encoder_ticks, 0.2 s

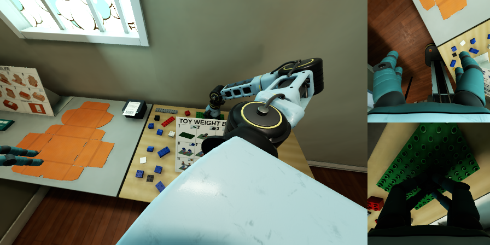R joints 84 105 -124 102 -98 50 12, 255 -540 808, 0 0 -100, -98 22 0, 7, tips 20 -10 130, 19 13 130, -19 13 130, -19 -12 130. L joints 111 42 -93 100 -73 98 -31, 458 152 1143, 0 0 -100, 0 -100 0, 112, tips 19 66 131, 19 -66 131, -19 -66 131, -19 66 131. Torso joints 749. Base. Head -52 54. Camera 98 -59 1440, 36 -46 -81, -79 -62 0
2998,3238,635,3204,932,2615,2185,7,20,-10,130,19,13,130,-19,13,130,-19,-12,130,3310,2523,987,3189,1221,3159,1699,112,19,66,131,19,-66,131,-19,-66,131,-19,66,131,749,0,0,2048,1457,2662

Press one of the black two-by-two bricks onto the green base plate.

2998,3243,639,3210,929,2619,2187,18,20,-18,130,19,19,130,-19,19,130,-19,-19,130,3310,2523,986,3190,1221,3159,1699,112,19,66,131,19,-66,131,-19,-66,131,-19,66,131,749,0,0,2048,1459,2661
